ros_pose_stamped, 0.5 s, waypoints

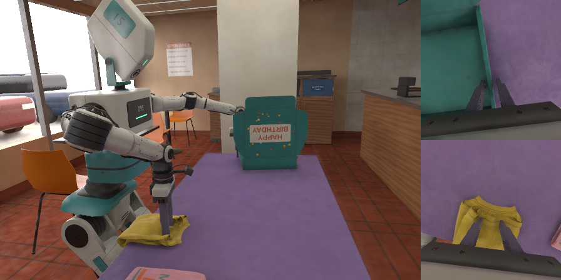R 306 -215 22, 0 0 -100, 14 -99 0, 49. L 473 597 37, 0 0 -100, -99 -17 0, 32. Base. Camera 644 -1042 529, -20 95 -23, 98 20 -4
right_pose: {position: {x: 0.3061, y: -0.2146, z: 0.0222}, orientation: {x: -0.997, y: -0.071, z: -0.001, w: 0.000}}
right_gripper: {position: 0.0492}
left_pose: {position: {x: 0.4732, y: 0.5967, z: 0.0366}, orientation: {x: 0.765, y: -0.644, z: 0.002, w: 0.001}}
left_gripper: {position: 0.0321}
base: {forward: 0.0000, left: 0.0000, turn_left: 0.000}

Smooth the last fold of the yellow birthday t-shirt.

right_pose: {position: {x: 0.3030, y: -0.2149, z: 0.0212}, orientation: {x: -0.997, y: -0.072, z: 0.000, w: 0.000}}
right_gripper: {position: 0.0493}
left_pose: {position: {x: 0.4732, y: 0.5967, z: 0.0346}, orientation: {x: 0.765, y: -0.644, z: 0.002, w: 0.001}}
left_gripper: {position: 0.0291}
base: {forward: 0.0001, left: 0.0000, turn_left: 0.000}
